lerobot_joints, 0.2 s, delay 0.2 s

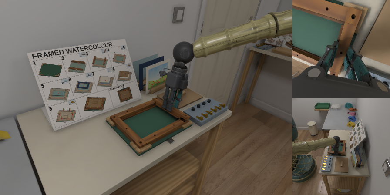R joints 105 50 58 102 107 62 -134, 738 -239 848, -5 21 -98, -4 -98 -21, 27. Torso joints 625. Camera 289 323 1316, 63 -58 -52, -65 -76 5
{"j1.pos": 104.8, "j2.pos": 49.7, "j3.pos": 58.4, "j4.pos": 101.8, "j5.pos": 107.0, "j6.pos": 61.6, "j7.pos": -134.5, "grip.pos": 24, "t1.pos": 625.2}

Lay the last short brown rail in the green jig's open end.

{"j1.pos": 105.4, "j2.pos": 49.6, "j3.pos": 57.3, "j4.pos": 103.4, "j5.pos": 103.1, "j6.pos": 59.6, "j7.pos": -131.4, "grip.pos": 0, "t1.pos": 625.3}
